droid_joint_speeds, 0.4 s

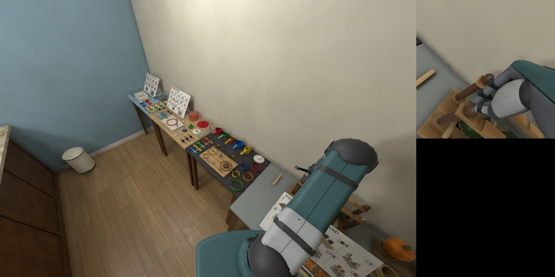R joints 53 51 98 -4 -3, 441 -480 254, -4 -1 -100, 64 -77 -2, 0, tips 16 41 125, 24 50 125, 7 52 125. Torso joints 936. Base. Camera 22 168 1033, 73 -6 -68, -8 -100 0

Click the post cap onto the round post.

[0.00, 0.04, -0.03, -0.01, 0.00, 1.00, -0.002, -0.003, 0.001, 0.000, 0.000, 0.000, 0.000, 0.000, 0.000, -0.001, 0.000, 0.000, 0.000]
